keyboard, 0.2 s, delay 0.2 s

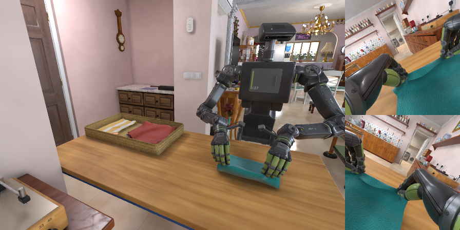R 230 423 639, 5 85 -53, -36 -48 -80, 0, tips 15 40 125, 22 47 125, 3 50 127, -13 46 121, -27 49 109. L 362 425 572, -45 85 -28, 44 48 76, 0, tips 16 -40 124, 22 -48 125, 4 -51 126, -12 -47 122, -27 -49 110. Base. Camera 1295, 0 31 95, 100 1 0

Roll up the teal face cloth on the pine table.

R> f2 s1 k1 L> f2 s1
